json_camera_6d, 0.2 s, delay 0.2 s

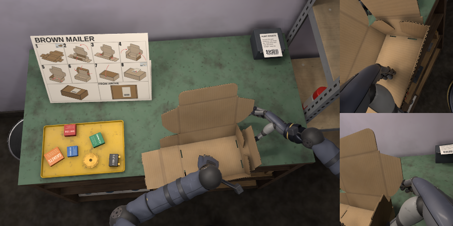R 297 54 1229, -78 35 52, -17 -92 37, 96, tips 15 -9 124, 20 106 124, 4 107 125, -13 107 122, -28 104 103. L 131 239 1228, -22 56 80, -35 72 -60, 96, tips 17 12 123, 21 -106 124, 3 -101 126, -13 -107 122, -28 -104 102. Base. Camera 1266, 0 -36 -93
{"right": {"position": [0.297, 0.054, 1.229], "rotation": [-0.607, -0.197, -0.770, -0.166, -0.916, 0.365], "gripper": 0.096, "thumb": [0.015, -0.009, 0.124], "index": [0.020, 0.106, 0.124], "middle": [0.004, 0.107, 0.125], "ring": [-0.013, 0.107, 0.122], "little": [-0.028, 0.104, 0.103]}, "left": {"position": [0.131, 0.239, 1.228], "rotation": [0.912, 0.409, -0.041, -0.349, 0.718, -0.603], "gripper": 0.096, "thumb": [0.017, 0.012, 0.123], "index": [0.021, -0.106, 0.124], "middle": [0.003, -0.101, 0.126], "ring": [-0.013, -0.107, 0.122], "little": [-0.028, -0.104, 0.102]}, "base": [0.000, 0.000, 0.000]}

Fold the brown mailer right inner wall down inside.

{"right": {"position": [0.289, 0.080, 1.205], "rotation": [-0.672, -0.307, -0.674, 0.102, -0.940, 0.327], "gripper": 0.096, "thumb": [0.016, -0.013, 0.123], "index": [0.021, 0.105, 0.124], "middle": [0.004, 0.107, 0.125], "ring": [-0.012, 0.107, 0.122], "little": [-0.029, 0.105, 0.102]}, "left": {"position": [0.116, 0.234, 1.238], "rotation": [0.734, 0.661, -0.156, -0.600, 0.523, -0.605], "gripper": 0.096, "thumb": [0.014, 0.010, 0.124], "index": [0.021, -0.106, 0.125], "middle": [0.007, -0.110, 0.126], "ring": [-0.013, -0.107, 0.122], "little": [-0.027, -0.104, 0.102]}, "base": [0.000, 0.000, 0.000]}
